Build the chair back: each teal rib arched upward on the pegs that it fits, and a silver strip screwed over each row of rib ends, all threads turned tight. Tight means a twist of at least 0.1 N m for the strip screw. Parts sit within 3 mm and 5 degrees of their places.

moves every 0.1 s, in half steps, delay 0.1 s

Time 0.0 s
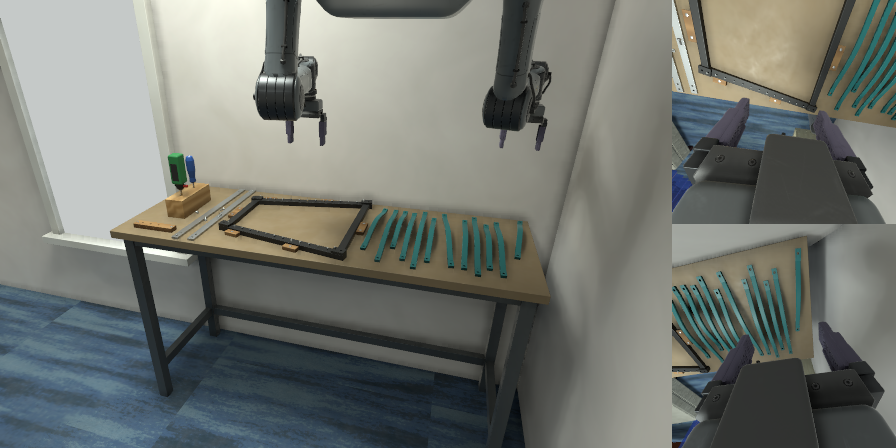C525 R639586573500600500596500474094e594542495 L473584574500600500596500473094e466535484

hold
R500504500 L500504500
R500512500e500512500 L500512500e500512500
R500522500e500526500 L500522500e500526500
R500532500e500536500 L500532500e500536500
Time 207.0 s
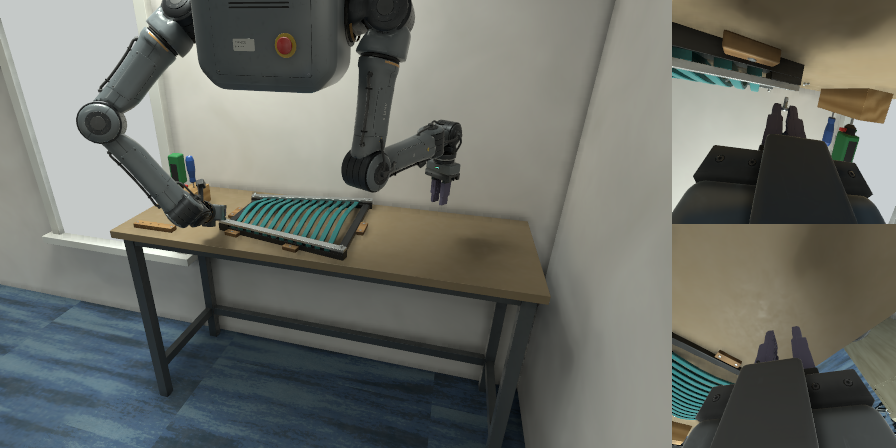C525 R577626557500600500560500420024e515578492 L400644578509539591401500510010e354555509

L501512504
L500508500
hold
L500500500
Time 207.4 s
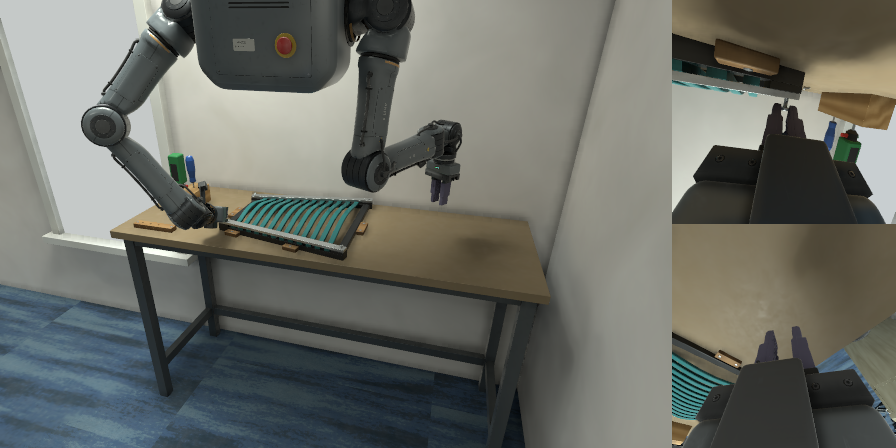C525 R577626557500600500560500420024e515578492 L400647580509539591401500510010e355557510

hold
hold
L500506500
L500510500
L500508500
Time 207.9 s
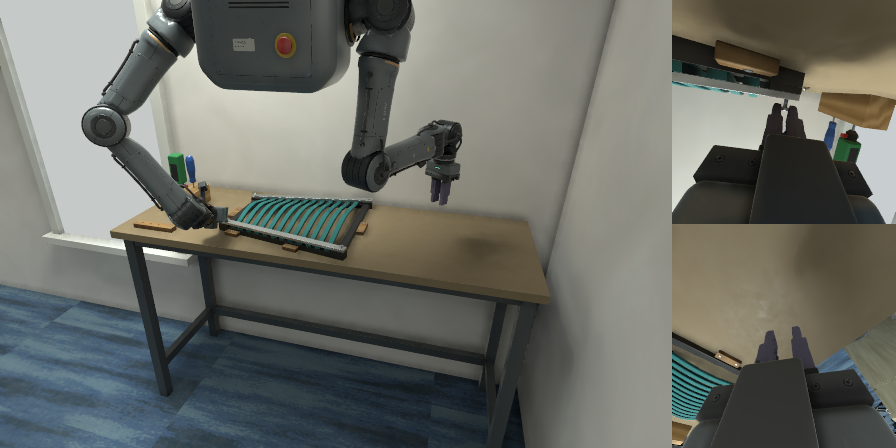C525 R577626557500600500560500420024e515578492 L400647580509539591401500510010e355557510

hold
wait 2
L500500500500500500511
hold
hold
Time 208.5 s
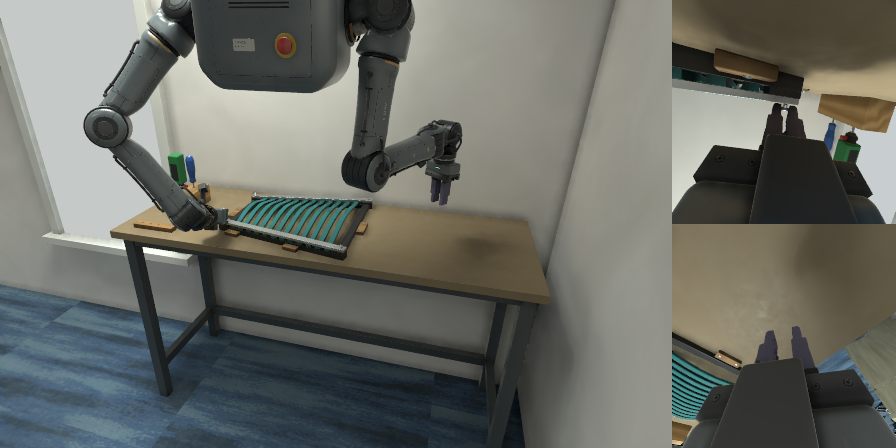C525 R577626557500600500560500420024e515578492 L400648580509539591401500510010e356557510

hold
hold
hold
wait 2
L500466503496498499500
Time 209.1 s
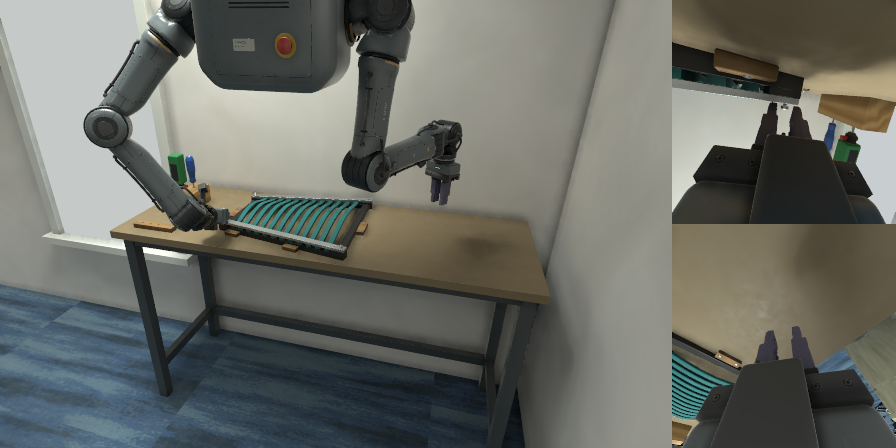C525 R577626557500600500560500420024e515578492 L400648580509539591401500510021e356557510

L501438513490496493500
L501446544479496490500
L508468576470500490500e439462569
L514484593467512496500
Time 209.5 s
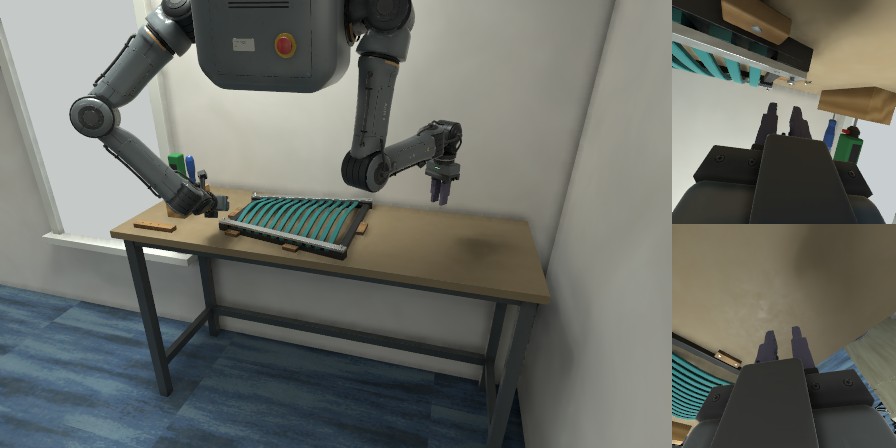C525 R577626557500600500560500420024e515578492 L400639585509547588400505507021e347550514

L515494595466524506500
L514496591469534520500
L513496589474542531500
L508496585479544538500
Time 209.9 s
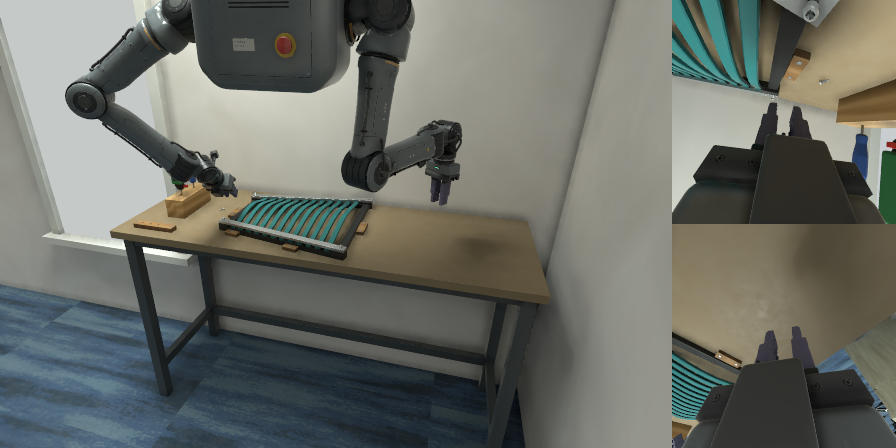C525 R577626557500600500560500420024e515578492 L404637605518568571402503522021e336542535

L504498581483544542500
L498500578484544544500
L489504574483542542500
L467512555476540541500
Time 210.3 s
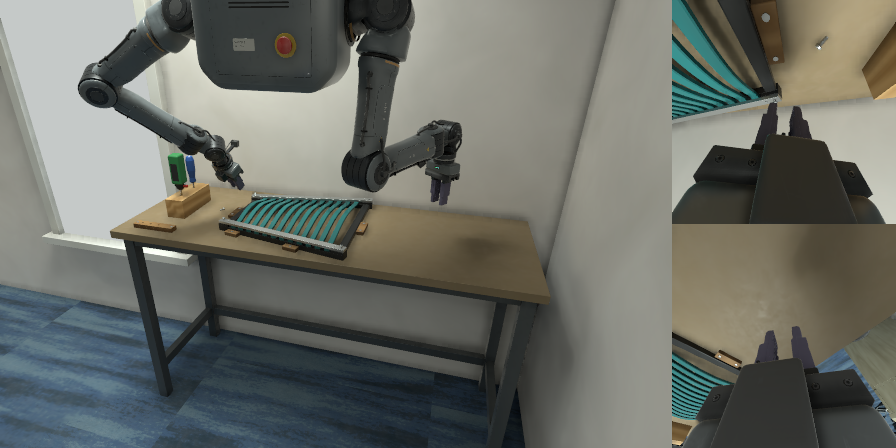C525 R577626557500600500560500420024e515578492 L405636624515582555418479554021e335538553

L449522528466536540500
L438530489456528535500
L435534455450520530500
L439532436443512523500
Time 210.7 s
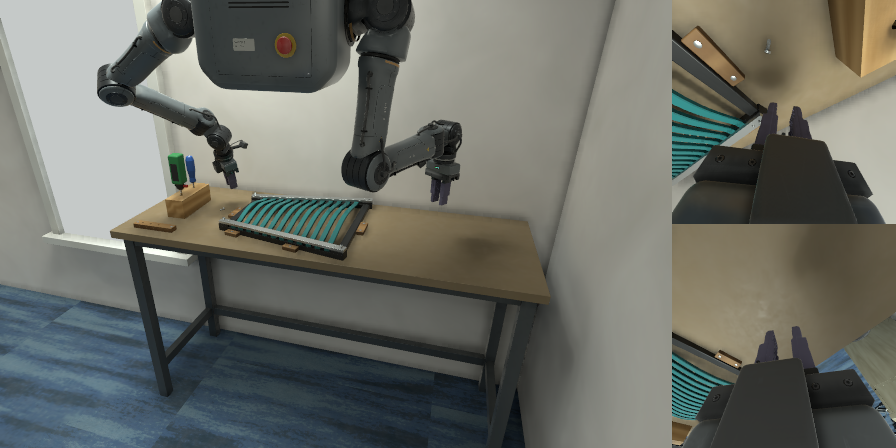C525 R577626558500600500560500420024e515578492 L394640631500595532444474579021e340540564

L451526433443504517500
L470516453462498510500
L489508472479498504500
hold
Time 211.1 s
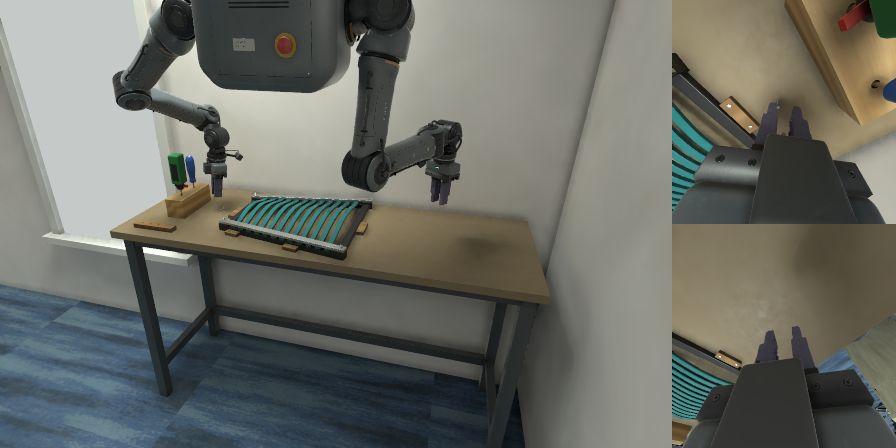C525 R577625558500600500560500420024e515578492 L383645619488599497450497587021e347544571

hold
L501502499
hold
hold
hold
